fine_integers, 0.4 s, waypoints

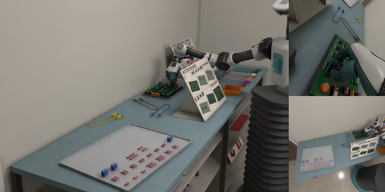R 479 -566 61, 0 0 -100, 66 75 0, 17, tips 15 30 124, 24 63 126, 6 62 126, -10 40 66, -22 39 60. Base. Camera 1205 1605 722, -22 -92 -31, -97 23 0
47884,-56583,6059,-11086,-29365,-45,1739,1506,3006,12447,2388,6332,12608,612,6158,12572,-955,4018,6579,-2161,3926,5958,0,0,0

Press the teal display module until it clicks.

47760,-56597,5171,-11098,-29356,-22,0,1542,3829,12162,2303,5726,12369,609,5729,12367,-955,4018,6279,-2045,3925,5624,-10,-6,-3
